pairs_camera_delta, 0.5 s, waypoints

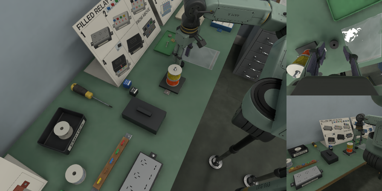R 172 -172 848, 1 53 85, 77 -54 33, 55. Base. Camera 694, -1 -53 -85

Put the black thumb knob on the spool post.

position x=+1 y=+22 z=+33 grip=-7
